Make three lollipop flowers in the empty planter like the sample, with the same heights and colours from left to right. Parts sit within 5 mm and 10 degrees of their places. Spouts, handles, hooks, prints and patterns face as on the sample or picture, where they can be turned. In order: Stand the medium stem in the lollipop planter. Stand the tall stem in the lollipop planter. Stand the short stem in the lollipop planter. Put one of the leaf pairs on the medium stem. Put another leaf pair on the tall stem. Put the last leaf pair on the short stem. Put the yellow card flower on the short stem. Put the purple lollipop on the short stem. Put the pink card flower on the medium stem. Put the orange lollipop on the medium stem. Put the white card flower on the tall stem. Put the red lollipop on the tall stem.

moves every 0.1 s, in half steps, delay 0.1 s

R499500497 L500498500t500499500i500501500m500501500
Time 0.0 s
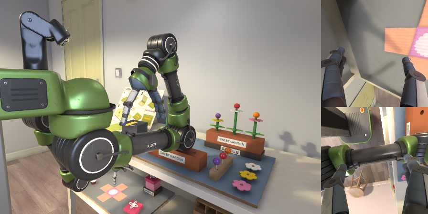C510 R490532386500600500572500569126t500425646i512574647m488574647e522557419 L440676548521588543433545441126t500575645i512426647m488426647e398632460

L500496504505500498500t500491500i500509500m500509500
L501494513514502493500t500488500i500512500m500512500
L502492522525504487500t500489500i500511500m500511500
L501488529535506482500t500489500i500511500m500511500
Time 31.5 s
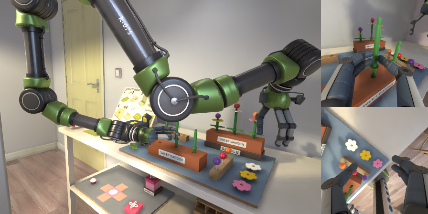C510 R588542382500600500509500400079t500451646i512547647m488547647e507512356 L518558428596501528528500404008t500515645i512489646m488490647e379527431

L497514501
L498514499
L498512499
hold
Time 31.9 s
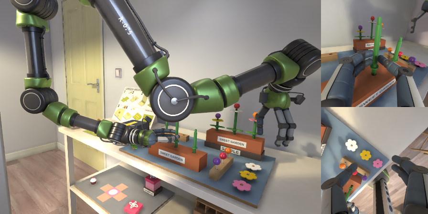C510 R588542383500600500509500400079t500451646i512547647m488547647e507512356 L518560429596501528528500404008t500515645i512489646m488490647e380527431

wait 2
L496498500
hold
Lt500497499i500502499
L498500499t500499500i500501500m500501500
Lt500501500i500499500m500499500
L496500498t500502500i500498500m500498500
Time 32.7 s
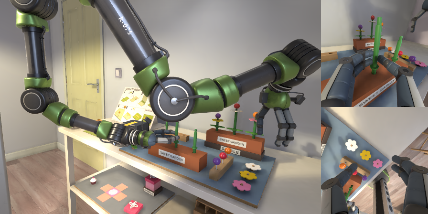C510 R588542382500600500509500400079t500451646i512547647m488547647e507512356 L518561429596501528528500404009t500515645i512489647m488489647e380527431

L494500500t500503500i500496500m500496500
L484500496t500504500i500495500m500495500
L473498493t500512500i500487500m500486499
L457498489t500511500i500486500m500485499
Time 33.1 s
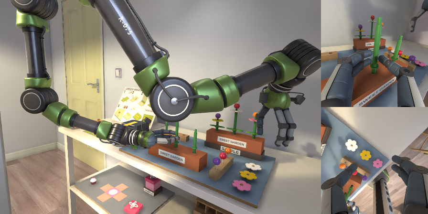C510 R588542383500600500509500400079t500451646i512547647m488547647e507512356 L517561428596501528528500404017t500519645i512485647m488485647e378527431

L446498489m500489500
L445492501500496500500m500494500
L453484524500490500500m500498500
L464476561499482502500
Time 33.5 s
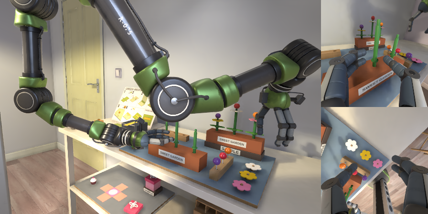C510 R588542382500600500509500400079t500451646i512547647m488547647e507512356 L509561427596501529529500404040t500529645i512472647m488472647e370526431

L472474594497474501500
L482474618497468501500
L486480628497464501500
L493484633499460502500
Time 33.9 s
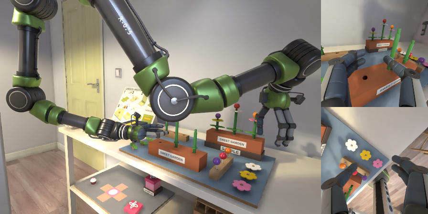C510 R588542383500600500509500400079t500451646i512547647m488547647e507512356 L505557443590502542543499409040t500529645i512472647m488472647e366525430

L496492637498458504500
L498500636498458504500
L500508636497458503500
L502518637497458503500
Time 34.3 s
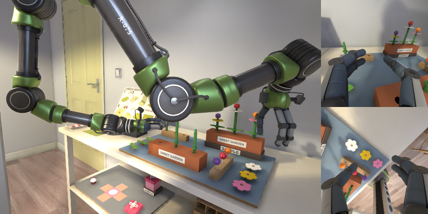C510 R588542382500600500509500400079t500451646i512547647m488547647e507512356 L504556465578505562562500422040t500529645i512472647m488472647e370526428

L505522634499460502500
L506528628499462502500
L508530618498468504500
L509526593497476501500
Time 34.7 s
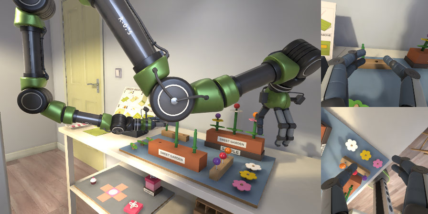C510 R588542383500600500509500400079t500451646i512547647m488547647e507512356 L505560488563506578578500437040t500529645i512472647m488472647e381527431

L510518565497484501500
L504510536
hold
L498500506
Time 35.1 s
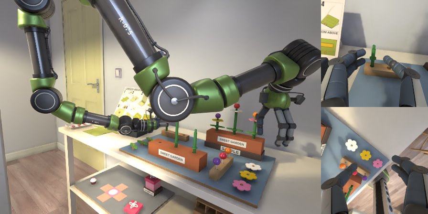C510 R588542383500600500509500400079t500451646i512547647m488547647e507512356 L507563498556507583583500444040t500529645i512472647m488472647e387527433

hold
hold
L506500511t500496500i500504500m500504500
L513500521t500495500i500505500m500505500
L519502532t500495500i500505500m500505500
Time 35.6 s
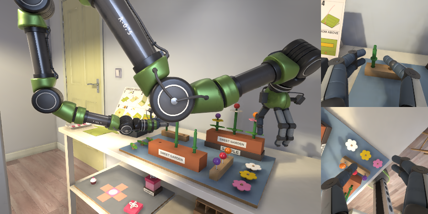C510 R588542382500600500509500400079t500451646i512547647m488547647e507512356 L507563499555507583583500444039t500529645i512473647m488472647e387527433

L522502535t500495500i500505500m500505500
L519500532t500495500i500505500m500505500
L514500523t500495500i500505500m500505500
Lt500495500i500505500m500505500
